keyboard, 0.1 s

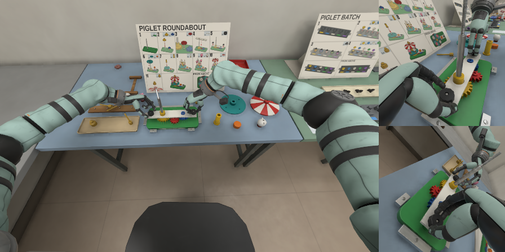R 18 463 380, -1 100 0, -100 -1 -2, 20, tips 12 23 104, 20 55 105, 5 55 105. L -175 467 375, 54 74 -39, -58 0 -81, 21, tips 13 -16 105, 13 -62 105, 5 -37 63. Base. Head 1 46. Camera 518, 0 84 54, 100 0 0

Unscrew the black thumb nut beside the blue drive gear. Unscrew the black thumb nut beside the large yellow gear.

R> x15 middle 0 1 0 L> x11 thumb 0 -3 0 index 0 3 0
